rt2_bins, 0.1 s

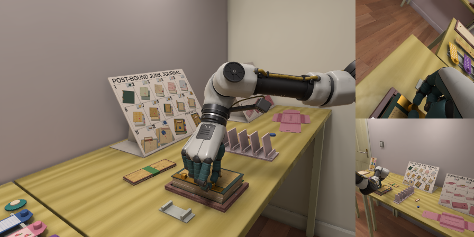R 482 -341 813, 0 0 -100, 62 78 -1, 2, tips 18 34 106, 18 58 109, 6 44 68, -10 40 60, -21 40 54. Base. Camera 587 124 1092, -9 -96 -25, -99 10 -5

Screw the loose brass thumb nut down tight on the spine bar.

0 128 129 128 128 128 90 255 128 128 128 128 128 128 128 128 128 128 129 127 128 129 127 128 128 128
